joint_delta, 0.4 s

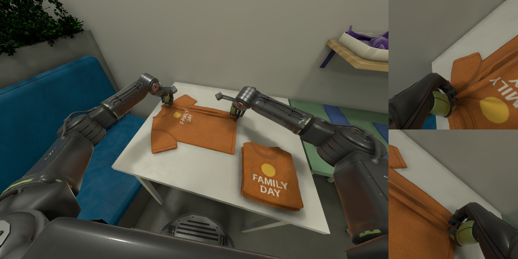R joints 77 26 -82 79 45 -71 66, 630 -115 16, 0 1 -100, 99 -13 0, 0, tips 18 43 122, 23 58 125, 4 58 125, -12 54 122, -28 56 109. L joints 68 34 -62 65 55 -60 20, 674 243 16, 1 -1 -100, -99 14 -1, 0, tips 16 -43 121, 20 -59 126, 4 -58 125, -13 -54 122, -28 -55 110. Torso joints 306. Base. Head 9 49. Camera 100 12 492, 65 10 -75, 15 -99 0

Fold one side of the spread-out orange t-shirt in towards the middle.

R509502507508508487496499t502526486i497481492m500490496r500499500l500499500 L508502503506502486501499t503473486i499521491m501510496r500502499l501502500 B500500500 E500500
